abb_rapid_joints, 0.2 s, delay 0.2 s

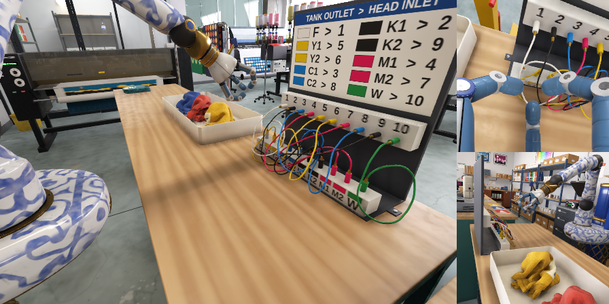R joints -50 30 -40 101 -4 11 130, 677 138 1053, 74 -6 -67, -20 -97 -13, 24, tips 0 -20 133, 17 10 133, -17 10 133. Torso joints 528. Base. Camera 288 -480 1190, 41 80 -44, 88 -47 -3
MoveAbsJ [-49.9,29.6,-39.9,101.0,-3.8,10.5,129.9], vmax, fine, tool0;
g_MoveTo 24.2;
Set_thumb [0.0,-20.3,133.0];
Set_index [17.0,10.1,132.6];
Set_middle [-17.3,10.3,132.8];
Set_torso [528.4];
Set_base [0.0,0.0,0.0];

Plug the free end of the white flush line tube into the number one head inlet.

MoveAbsJ [-75.1,22.3,-61.2,115.7,-8.2,9.8,136.3], vmax, fine, tool0;
g_MoveTo 24.6;
Set_thumb [0.0,-19.7,133.0];
Set_index [16.7,9.6,132.8];
Set_middle [-17.8,9.8,133.1];
Set_base [0.1,0.0,0.0];
